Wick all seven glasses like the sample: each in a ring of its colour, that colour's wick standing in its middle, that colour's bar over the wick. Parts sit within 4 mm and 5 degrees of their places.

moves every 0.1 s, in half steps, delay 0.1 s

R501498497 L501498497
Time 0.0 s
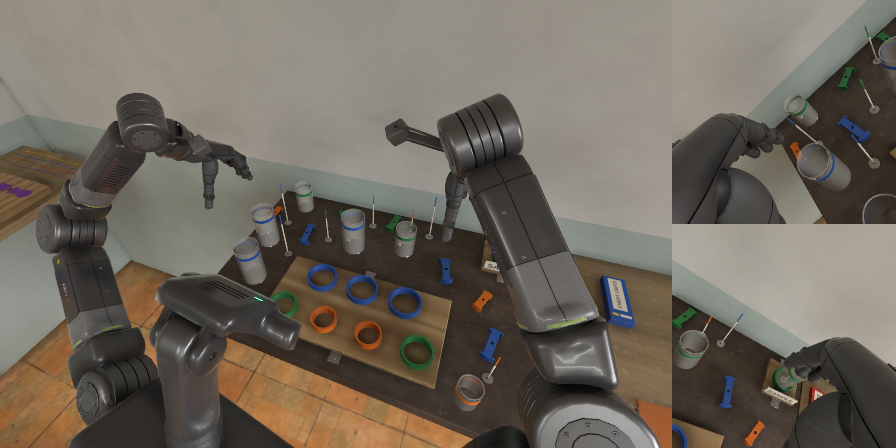C543 R543597362500600500551500586096t515488623i521606624m504606625r487607622l472604602e550595280 L432608402500600500449500414096t515512623i521394624m504394625r487393622l472396602e359609375

R500492496 L500492496
R497480492502500499500e497490502 L498480494502500499500e510496508
R496464491e496476500 L497464492e512488511
R496452491e493462497 L496454491502500499500e512474507
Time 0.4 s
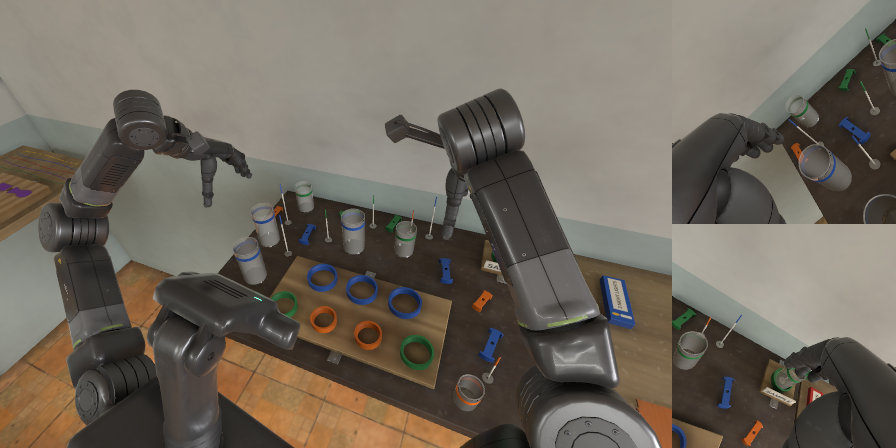C543 R543595362500600500551500586096t515488623i521606624m504606625r487607622l472604602e550594281 L432605401500600500449501414096t515512623i521394624m504394625r487393622l472396602e360609375

R496446493502500499500e489454498 L497448492e510464501
R498442497e483450499 L498442497e514460500
R502446499e481450500 L500444500e516460499
R502454499e484454498 L502452499e509462496
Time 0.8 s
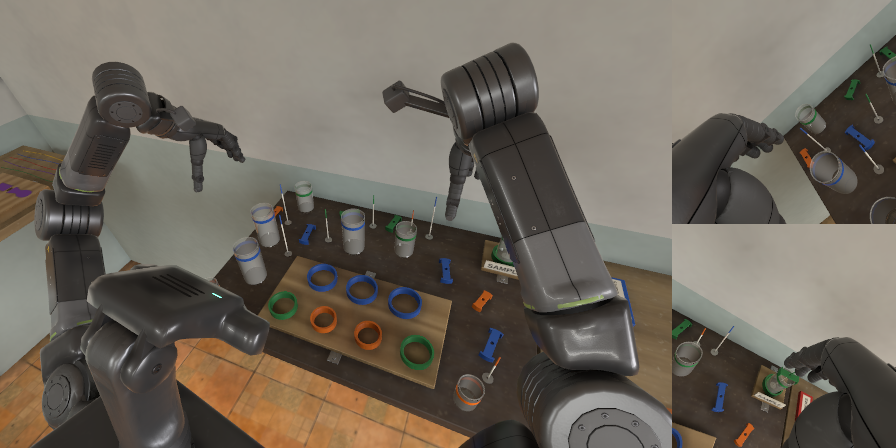C543 R542583361501600501551499586096t515488623i521606624m504606625r487607622l472604602e547585279 L431594400501600501449501414096t515512623i521394624m504394625r487393622l472396602e362601376

R502458499e488458496 L502458499e506462494
R501456497e488456496 L501456497e506462494
R501456497e486456497 L501454497e506462494
R499458498e487458499 L501458497e506464494
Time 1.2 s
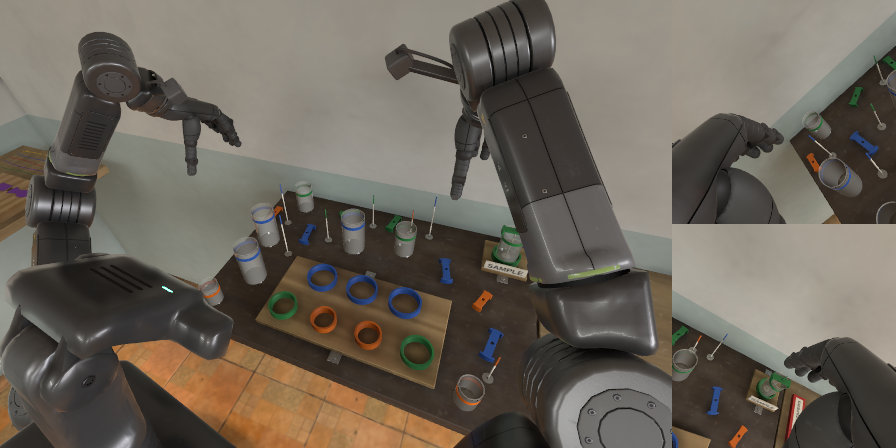C543 R542575361501600501551499586096t515488623i521606624m504606625r487607622l472604602e544575279 L432586400501600501449501414096t515512623i521394624m504394625r487393622l472396602e363593374

R500460500e487458499 L502460499e506464494
R502460499e487456499 L502458499e506464494
R502460499e487458499 L502458499e507464496
R502460499e487458499 L502460499e507466496
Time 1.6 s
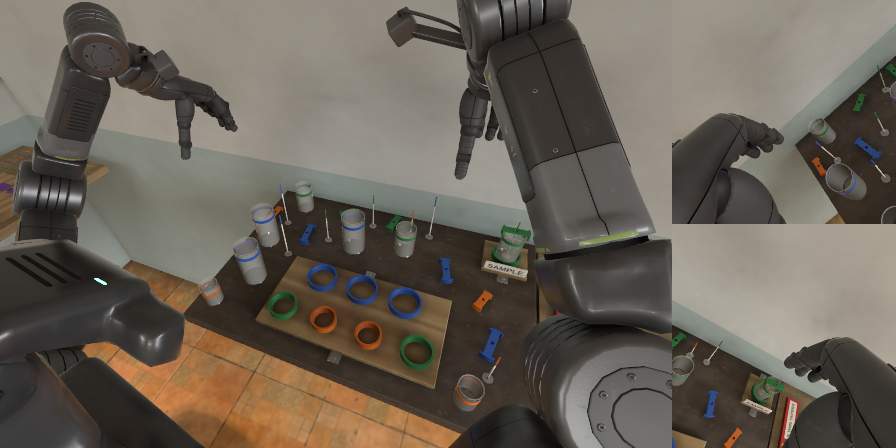C543 R543565361501600501551499586096t515488623i521606624m504606625r487607622l472604602e541566278 L432576401501600501449501414096t515512623i521394624m504394625r487393622l472396602e365585373

R502462499500500500500e488460500 L500460500e507468496
R502464499e488460500 L500462500e508468497
R503462501e487460501 L502462499e511470498
R503464501e488462503 L503464501e513472499
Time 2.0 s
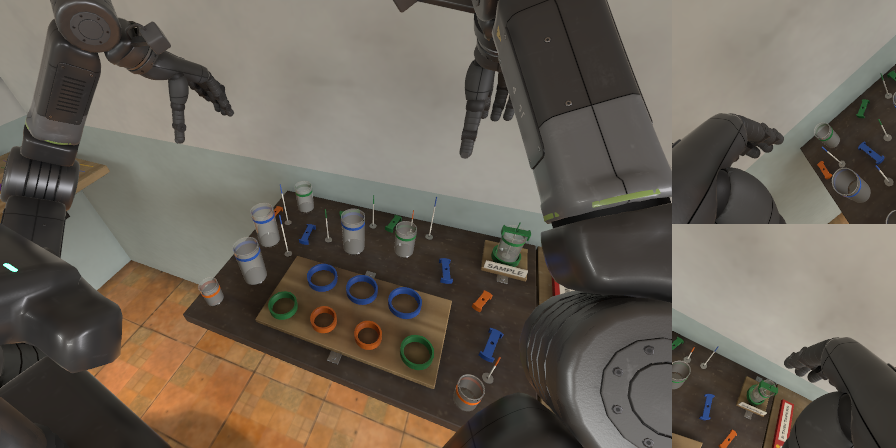C543 R543557362501600501551499586096t515488623i521606624m504606625r487607622l472604602e539557278 L432568401501600501449501414096t515512623i521394624m504394625r487393622l472396602e366578372

R503472501498500501500e492468503 L503470501498500501500e514478500
R500482500e500474500 L503480501e511486502
R500492500 L502492499e509498503
R502500499 Le507504503
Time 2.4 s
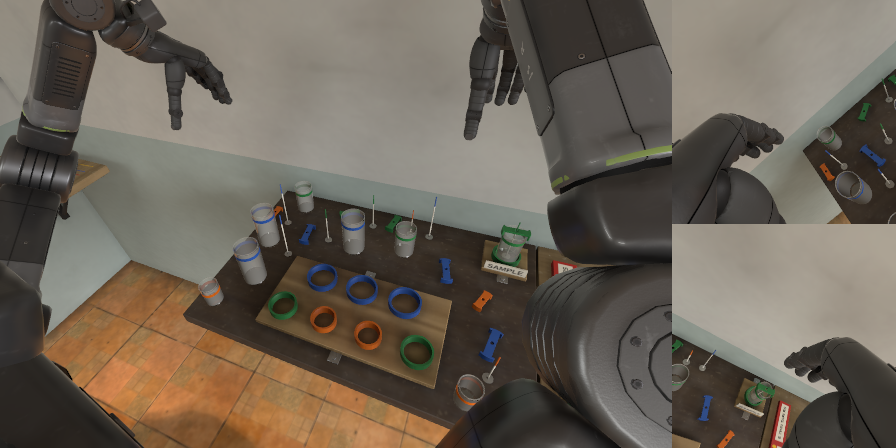C543 R543553362500600500551500586096t515488623i521606624m504606625r487607622l472604602e537550278 L432563402500600500449500414096t515512623i521394624m504394625r487393622l472396602e369573372

hold
hold
hold
B501499501
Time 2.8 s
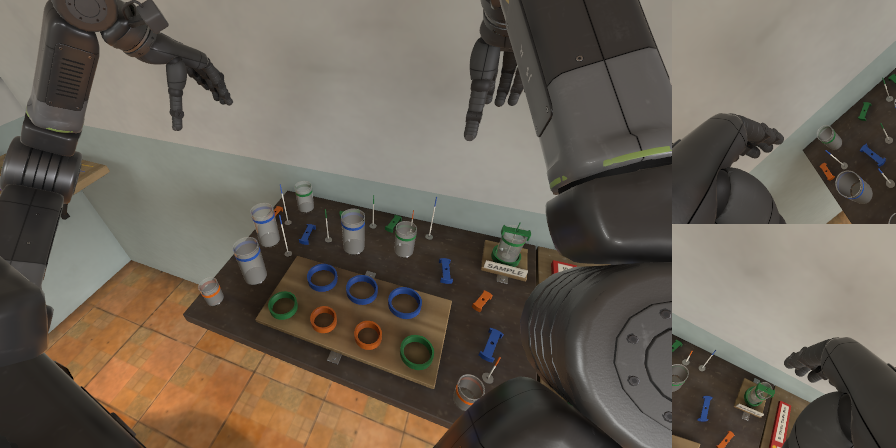C543 R543553363500600500551500586096t515488623i521606624m504606625r487607622l472604602e537550278 L432564402500600500449500414096t515512623i521394624m504394625r487393622l472396602e369574372

B509495508
B523488519
B537481531
B545477537
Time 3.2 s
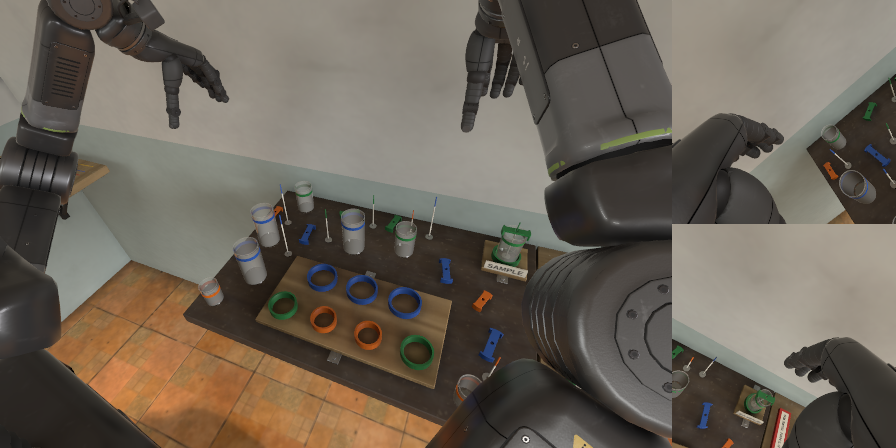C543 R543552368501600500548499588096t515488623i521606624m504606625r487607622l472604602e540550283 L431563404501600500452501412096t515512623i521394624m504394625r487393622l472396602e370574373

B546477537
B539480532
B527486522
hold
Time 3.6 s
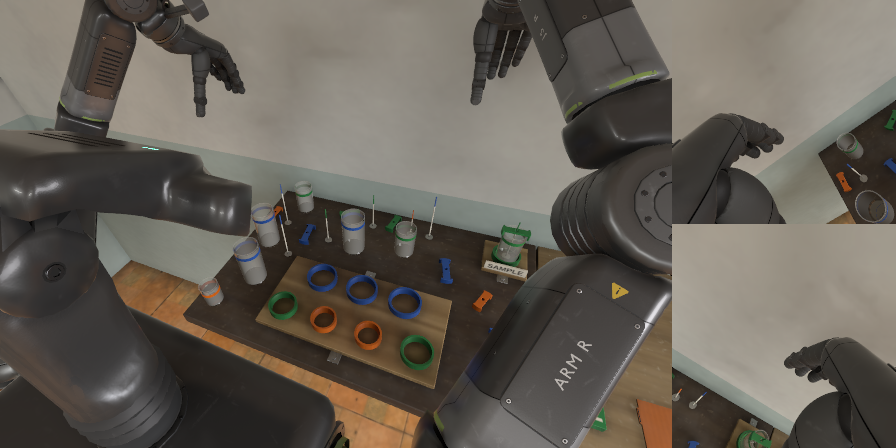C543 R552554393499600499539501592096t515488623i521606624m504606625r487607622l472604602e554550305 L437564417499600499461499408096t515512623i521394624m504394625r487393622l472396602e376574378

hold
hold
hold
hold
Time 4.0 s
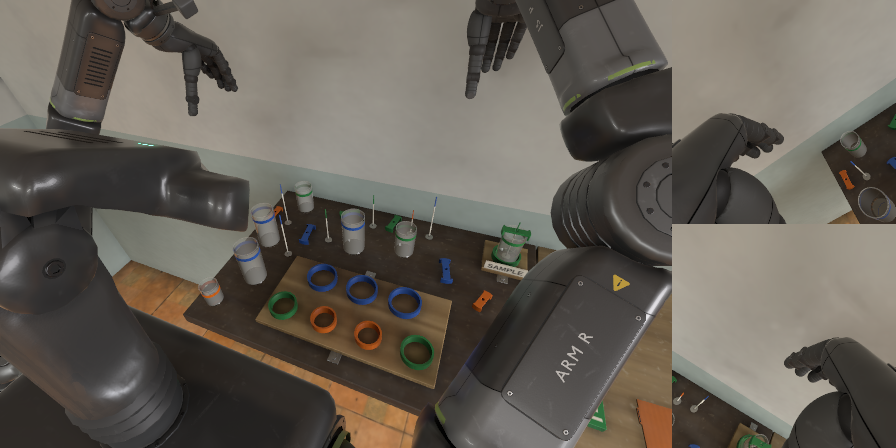C543 R549552391501600500538499592096t515488623i521606624m504606625r487607622l472604602e557550308 L434563415501600500462501408096t515512623i521394624m504394625r487393622l472396602e376574378

hold
hold
hold
hold
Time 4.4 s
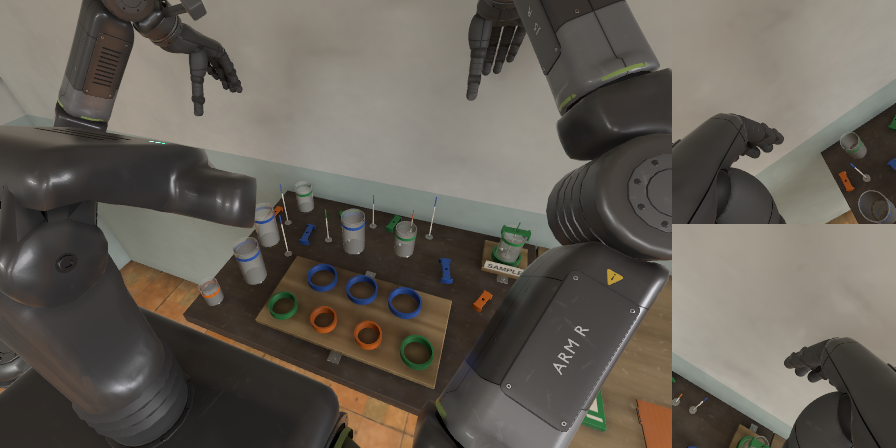C543 R551553394500600499538501592096t515488623i521606624m504606625r487607622l472604602e556550309 L436564417500600499461499408096t515512623i521394624m504394625r487393622l472396602e377574378

hold
hold
Lm500502500
Li498500500m500519499r500511501l500502501
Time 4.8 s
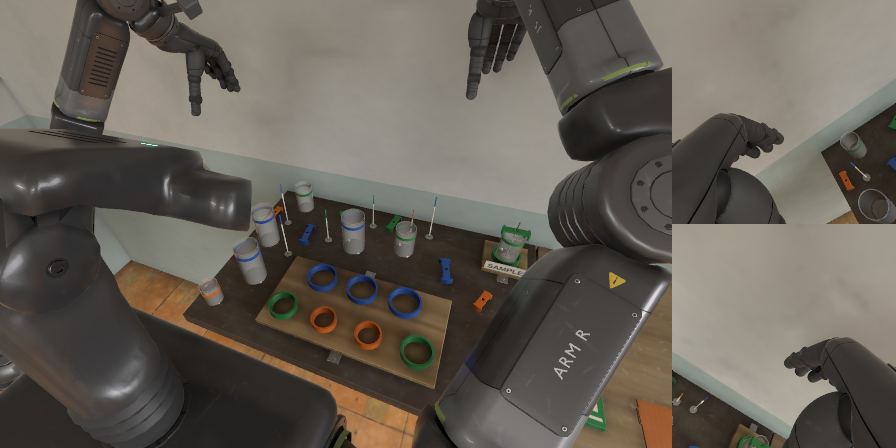C543 R550553393500600500538500592096t515488623i521606624m504606625r487607622l472604602e556550308 L435564416500600500461500408096t515512623i521394624m504394625r487393622l472396602e376574378

Li496500500m500544485r500542494l502524507
Li495500500m502554462r502563467l506554496
Lm502539457r503549448l507560468
Li498500500m502516471r502521458l504536455
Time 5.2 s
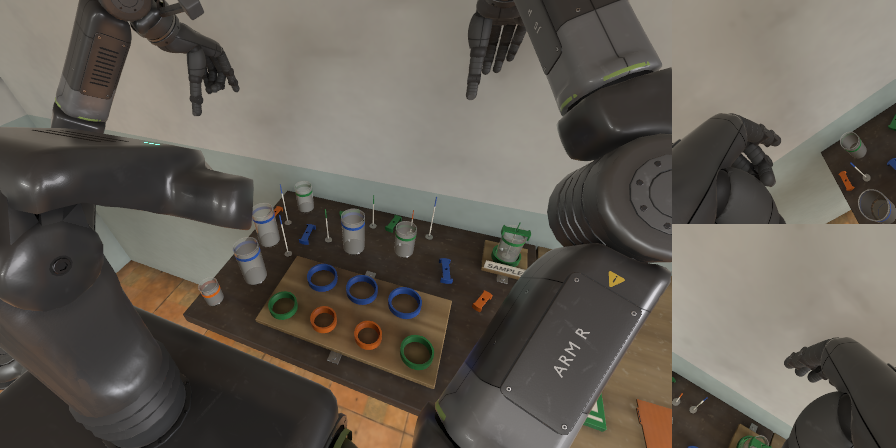C543 R550553393500600500538500592096t515488623i521606624m504606625r487607622l472604602e556550309 L435564416500600500461500408075t515512623i516395624m505449598r489452601l476440605e377574378

Ll501510466
Lm500501494l500499487
Lm500500495r500500498l501500497
Rm500498500 Lr500500498l501500498
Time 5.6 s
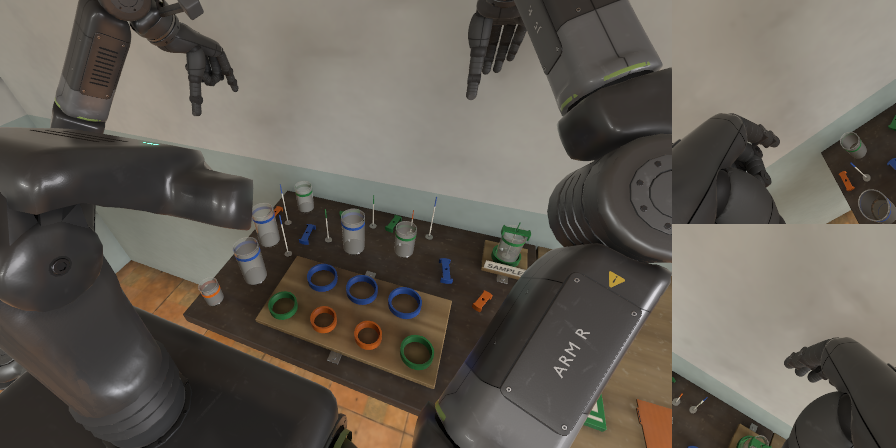C543 R550553393500600500538500592096t515488623i521606624m504606625r487607622l472604602e556550309 L435564416500600500461500408072t515512623i515394624m506457577r490461570l478462563e377574378

Ri498500500m500481499r500489501l500498501 Lr500500498
Ri496500500m500456485r500458494l502476507 Lr500500498
Ri495500500m502446462r502437467l506446496 Ll500500499
Rm502461457r503451448l507440468 Lr500499499l500499499
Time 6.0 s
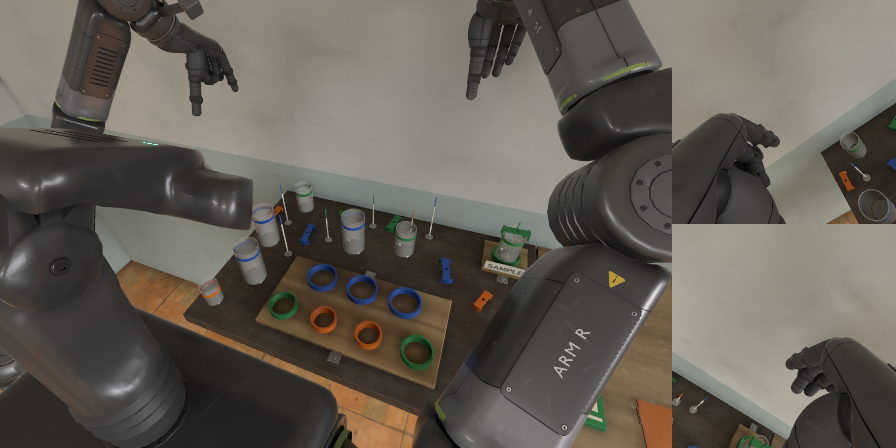C543 R550553393500600500538500592085t515488623i518605624m504570616r487575619l473587608e556550309 L435564416500600500461500408072t515512623i515394624m506457574r490461567l479462561e377574378

Ri498500500m502484471l505464455 Lr500499499
Rl501490466
Rm500499494l500501485
Rm500500495r500500498l500501496
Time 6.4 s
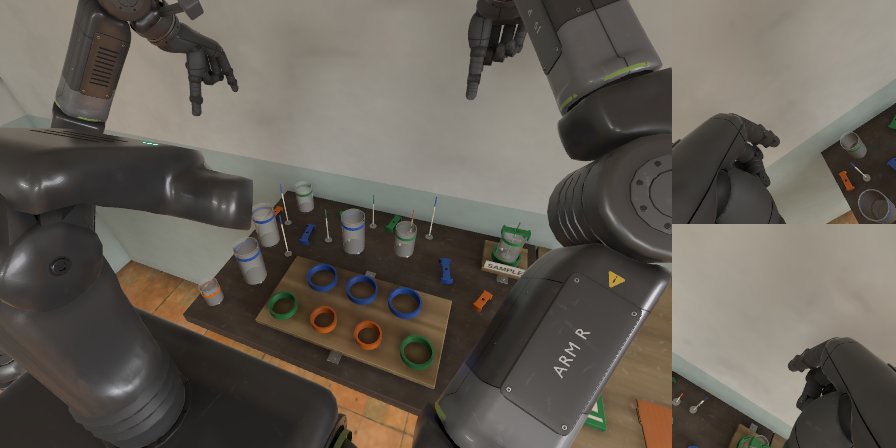C543 R550553393500600500538500592072t515488623i515605624m506543579r490539571l479538564e556550309 L435564416500600500461500408072t515512623i515394624m506457574r490460567l479461560e377574378

Rr500501496l500501497
R496500500502500503500
R491502504503498508500r500500498
R482506509505498511500r500500499
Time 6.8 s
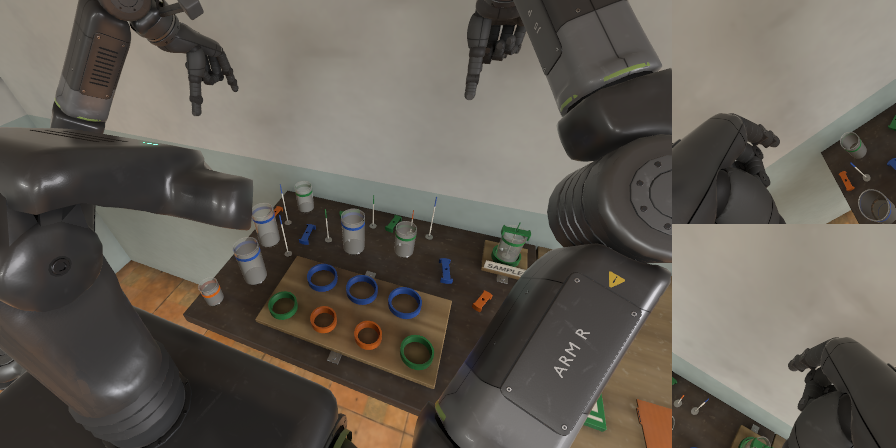C543 R550553394499600501538500592072t515488623i515606624m506544574r490540567l478539560e556550309 L435564416500600500461500408072t515512623i515394624m506457574r490460567l479461560e377574378

R475508513506496517500e504506500
R466512517508496523500e506506498
R460512519511496528500e510508501
R452512521510496534500e510514501
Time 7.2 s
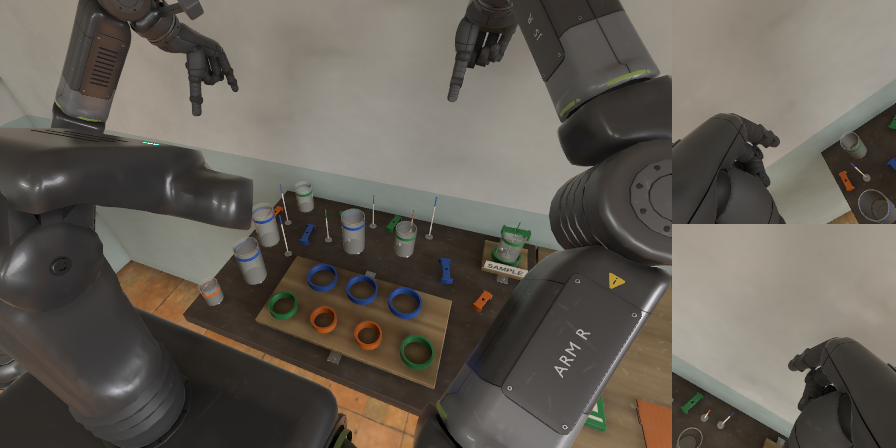C543 R543555398485599505536501593072t515488623i515606624m506544574r490540566l478539559e557551309 L435564416500600500461500408072t515512623i515394624m506457574r490460567l479461560e377574378

R445510521510496541500e511516502
R437508524510498548500e512520504
R433504522510498556500e516522502
R428498518507500562500e516524502
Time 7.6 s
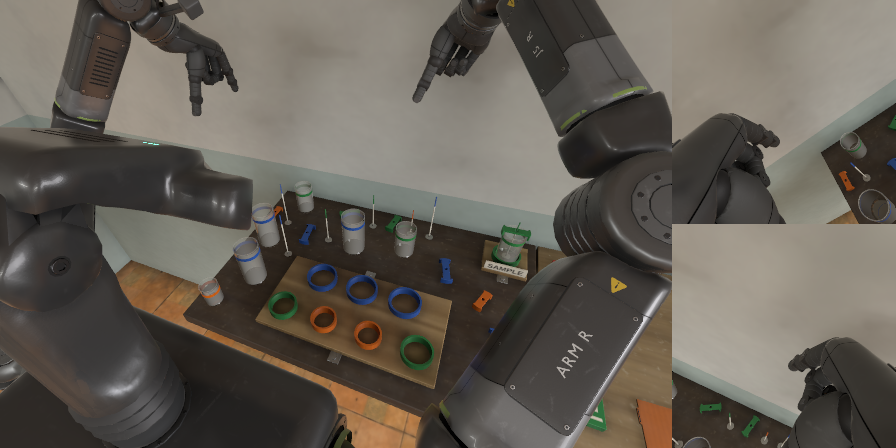C543 R530557403456589511533505594072t515488623i515606624m506544574r490540566l478539559e559555309 L435564416500600500461500408072t515512623i515394624m506457574r490460567l479461560e377574378

R429492515504502569500e517526501
R430484514499504577500e517528501
R438474511495506584500e519530500
R449468509490508587500e519532500
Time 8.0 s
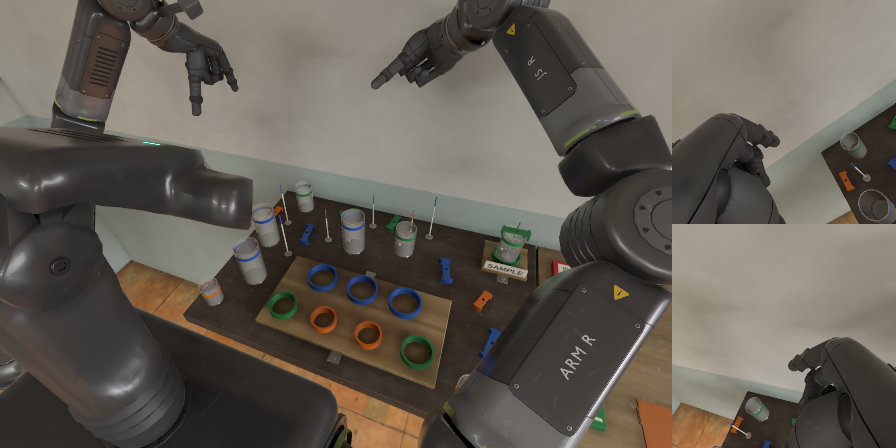C543 R513554407418556513529519594072t515488623i515606624m506544574r490540566l478539559e563560309 L435564416500600500461500408072t515512623i515394624m506457574r490460567l479461560e376574378

R462460510484512594500e519532497
R478458514477514601500e519534497
R500460519470516605500e519534497
R519466526463518612500e519538497
